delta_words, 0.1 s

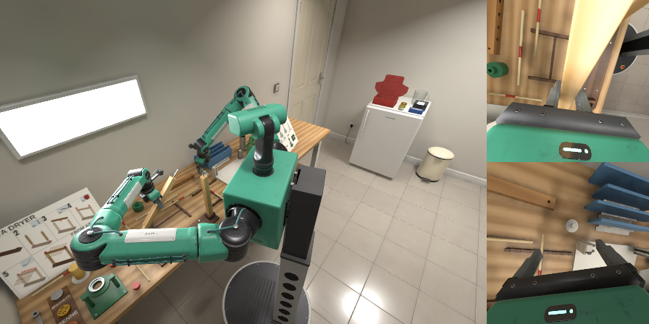R -276 878 1170, -9 94 33, 37 -27 89, 110. L -436 813 772, 13 98 15, 75 0 -66, 28. Base. Camera 1865, -1 59 81, 100 2 0

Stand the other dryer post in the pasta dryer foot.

R right 0 L right 6 up 17 near 32 tipaway 8 tipright 7 close 28 B500500500
